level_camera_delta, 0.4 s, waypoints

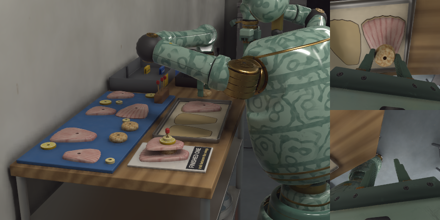R 348 454 2027, 0 100 0, 51 0 86, 44. L 140 529 1765, -1 100 0, 50 0 86, 48. Base. Camera 601, 0 32 95, 100 1 0

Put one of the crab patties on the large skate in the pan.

R500500500 L500537501499501499499 B500500500
